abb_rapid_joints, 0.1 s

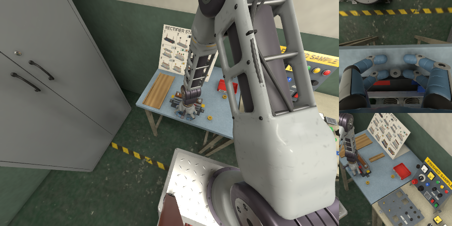R joints -32 55 123 -3 3 -52, 556 226 817, 0 0 -100, 5 100 0, 31, tips 18 -23 130, 18 23 130, -18 23 130, -18 -23 130. Torso joints 548. Camera 187 210 1502, 46 15 -88, 31 -95 0
MoveAbsJ [-32.1,54.6,122.8,-3.3,2.6,-51.5], vmax, fine, tool0;
g_MoveTo 30.7;
Set_thumb [18.4,-23.2,130.4];
Set_index [18.4,23.5,130.2];
Set_middle [-18.4,23.5,130.1];
Set_ring [-18.4,-23.0,130.2];
Set_torso [548.2];

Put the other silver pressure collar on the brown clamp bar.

MoveAbsJ [-32.1,54.7,122.8,-3.8,2.5,-51.0], vmax, fine, tool0;
g_MoveTo 20.6;
Set_thumb [18.4,-16.2,130.4];
Set_index [18.4,16.5,130.2];
Set_middle [-18.4,17.5,130.1];
Set_ring [-18.4,-16.0,130.2];
